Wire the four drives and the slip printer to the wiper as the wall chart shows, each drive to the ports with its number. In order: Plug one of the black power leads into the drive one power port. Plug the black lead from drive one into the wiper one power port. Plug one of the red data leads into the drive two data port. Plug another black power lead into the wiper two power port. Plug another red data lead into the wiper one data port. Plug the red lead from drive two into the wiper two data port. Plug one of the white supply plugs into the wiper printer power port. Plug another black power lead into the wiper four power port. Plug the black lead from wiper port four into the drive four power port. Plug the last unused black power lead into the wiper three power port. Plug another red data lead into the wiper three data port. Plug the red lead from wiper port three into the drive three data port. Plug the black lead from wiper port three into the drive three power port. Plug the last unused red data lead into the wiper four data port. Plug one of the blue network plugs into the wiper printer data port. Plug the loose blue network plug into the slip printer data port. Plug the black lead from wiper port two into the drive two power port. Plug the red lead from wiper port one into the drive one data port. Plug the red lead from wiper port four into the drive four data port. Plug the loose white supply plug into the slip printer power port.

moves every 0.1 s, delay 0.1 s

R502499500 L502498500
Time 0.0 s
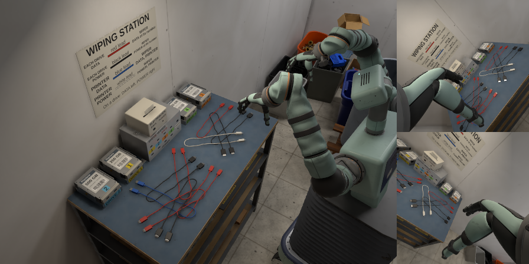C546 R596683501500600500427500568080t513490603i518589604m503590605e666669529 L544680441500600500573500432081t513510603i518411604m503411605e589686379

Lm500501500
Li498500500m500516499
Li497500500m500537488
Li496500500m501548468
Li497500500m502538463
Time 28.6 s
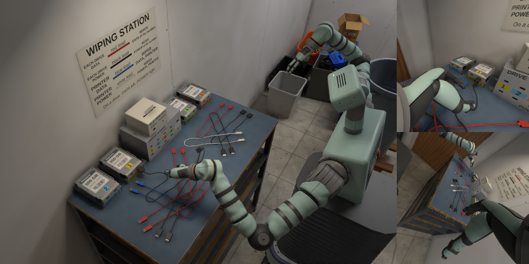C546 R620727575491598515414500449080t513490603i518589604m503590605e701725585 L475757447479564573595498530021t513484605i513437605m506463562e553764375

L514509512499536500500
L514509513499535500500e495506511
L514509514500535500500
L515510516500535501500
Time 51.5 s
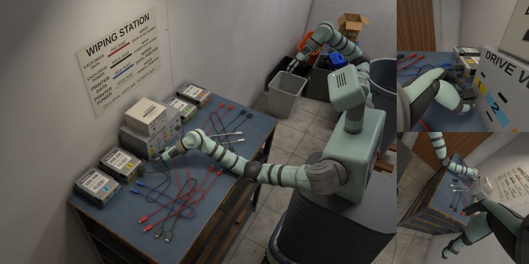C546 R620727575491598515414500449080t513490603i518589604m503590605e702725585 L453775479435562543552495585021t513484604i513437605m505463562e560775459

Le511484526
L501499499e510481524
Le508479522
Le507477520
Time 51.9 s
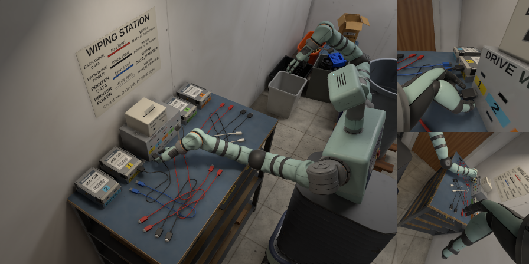C546 R620727575491598515414500449080t513490603i518589604m503590605e702725585 L453775479435562544552494585021t513484604i513437605m505463562e565768469

Le505478517
hold
L501499499
hold
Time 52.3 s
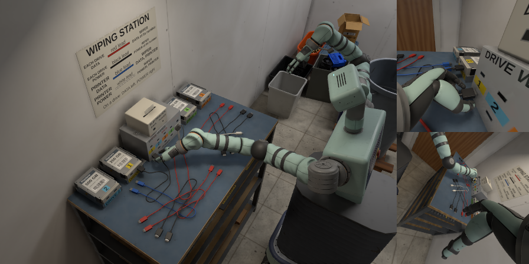C546 R620727575491598515414500449080t513490603i518589604m503590605e701725585 L453776479435562543552495585021t513484604i513437605m505463562e567762474

hold
hold
L502498497t500494500i500506500
L503499495t500489500i500511500
L504499494t500488500i500512500
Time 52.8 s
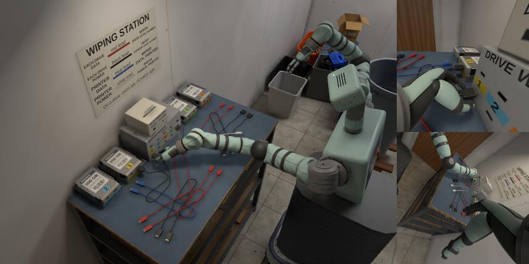C546 R620727575491598515414500449080t513490603i518589604m503590605e702725585 L453775479435562543552495586017t513481604i513440606m505463562e568763474

L504499494t500499499i500502499e500507497
L504500494t501497498i501505497m500500499e499509495
L503500494t501490496i502510495m500500497e500507496
L503499494t501486496i502513496e500506496
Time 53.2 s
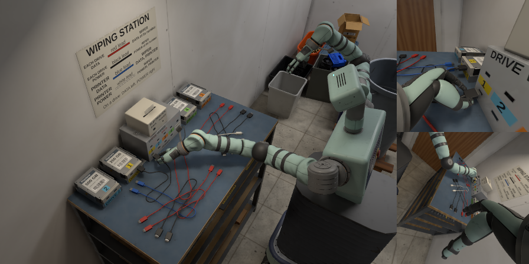C546 R620727575491598515414500449080t513490603i518589604m503590605e701725585 L455776477435562543552495586010t513477604i513446605m505463562e568765473

L503499495i501511497m500500497e500506496
L501499498500498500500t501486496i501512497m500500497e498503496
L498498501500497500500i501513496e495501496
L497498503500497500500t501486496i502514496m500500497e494500495
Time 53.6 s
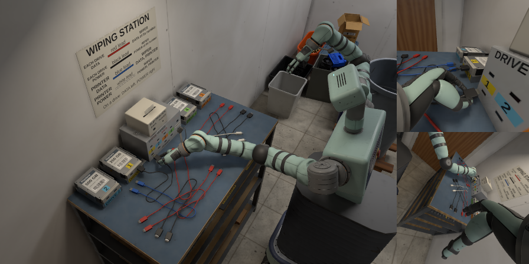C546 R620727575491598515414500449080t513490603i518589604m503590605e702725585 L455776476434562542550495587008t513475604i513446605m505463558e568767472

L497498503500497500500e494499495
L497498502501497500500e494498495
L498498501501497500500m500500498e494499495
L499498502500498500500e494500495
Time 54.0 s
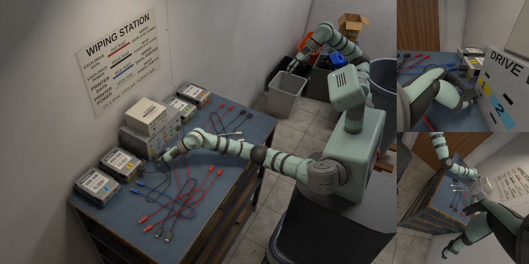C546 R620727575491598515414500449080t513490603i518589604m503590605e702725585 L454776478432562538545494589008t512475604i513446605m505463555e566767470

L498499502500498500500
Lt503486496m500499498
hold
hold
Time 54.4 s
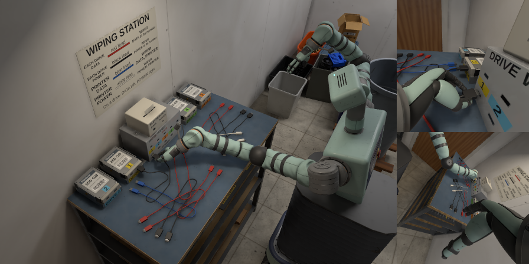C546 R621727575491598515414500449080t513490603i518589604m503590605e701725585 L454775478431563537543495590008t511475604i513446605m505462553e565767470

Lt502493498i501507498
L499499499t499500500i500501500m500501501e497503495
L499499499499503501500t500501500i500499500e497507493
L499499498498505501500t500502500i500498500e499508494
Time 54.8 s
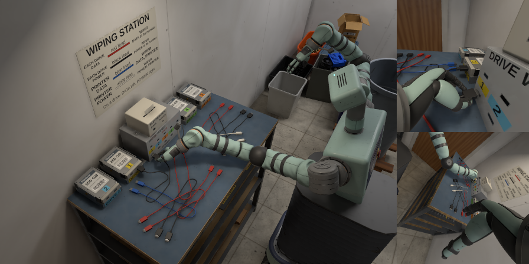C546 R620727575491598515414500449080t513490603i518589604m503590605e701725585 L454775478431562537544495590010t511476604i513445605m505463553e565768469

L502498497499505501500t501502500i500498500
L505498495499505501500t500502500i500497500e502509495
L506498495499505501500t501505500i500495500m500500503e502510493
L506498495499504501500m500500505e501509493
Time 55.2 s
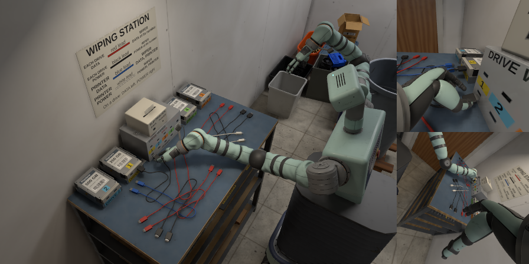C546 R620727575491598515414500449080t513490603i518589604m503590605e702725585 L454775478433562541551498586013t511478604i512442605m505463553e566772467

L505498495499504501500m500501506e501509494
L504499495499504501500m500500505e500508494
L503499497499503500500i500499500m500500504e499505496
Lt501501501
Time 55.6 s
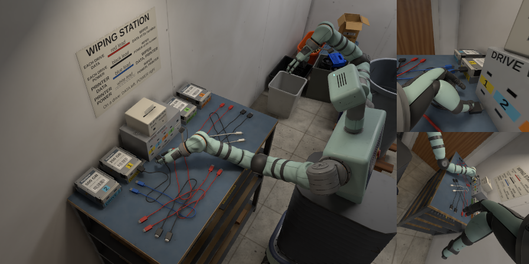C546 R620727575491598515414500449080t513490603i518589604m503590605e702725585 L456775476435562543556500583019t512482604i513439605m505464560e567776465

hold
Lm500500501
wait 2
L499499499
hold
